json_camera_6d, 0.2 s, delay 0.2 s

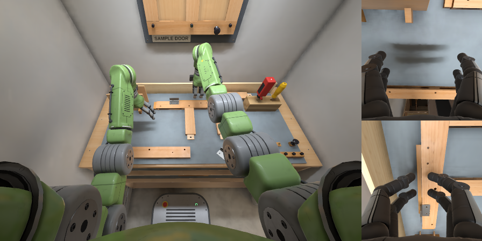R 101 -163 820, 0 56 83, 2 83 -56, 22, tips 18 -19 147, 18 19 146, -18 19 147, -18 -19 147. L -221 -30 721, 0 56 83, 100 0 0, 126, tips 18 74 147, 18 -74 147, -18 -74 147, -18 74 147. Base. Head 0 56. Camera 685, 0 -56 -83
{"right": {"position": [0.101, -0.163, 0.820], "rotation": [1.000, -0.022, 0.009, 0.023, 0.828, -0.560], "gripper": 0.022, "thumb": [0.018, -0.019, 0.147], "index": [0.018, 0.019, 0.146], "middle": [-0.018, 0.019, 0.147], "ring": [-0.018, -0.019, 0.147]}, "left": {"position": [-0.221, -0.030, 0.721], "rotation": [-0.002, -0.830, 0.557, 1.000, -0.002, 0.001], "gripper": 0.126, "thumb": [0.018, 0.074, 0.147], "index": [0.018, -0.074, 0.147], "middle": [-0.018, -0.074, 0.147], "ring": [-0.018, 0.074, 0.147]}, "base": [0.000, 0.000, 0.000], "head": [-0.002, 0.978]}

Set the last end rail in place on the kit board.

{"right": {"position": [0.101, -0.163, 0.820], "rotation": [1.000, -0.023, 0.008, 0.024, 0.828, -0.560], "gripper": 0.022, "thumb": [0.018, -0.019, 0.146], "index": [0.018, 0.019, 0.146], "middle": [-0.018, 0.020, 0.147], "ring": [-0.018, -0.019, 0.147]}, "left": {"position": [-0.221, -0.031, 0.722], "rotation": [-0.002, -0.830, 0.557, 1.000, -0.002, 0.001], "gripper": 0.126, "thumb": [0.018, 0.074, 0.147], "index": [0.018, -0.074, 0.147], "middle": [-0.018, -0.074, 0.147], "ring": [-0.018, 0.074, 0.147]}, "base": [-0.001, -0.072, 0.001], "head": [-0.002, 0.977]}
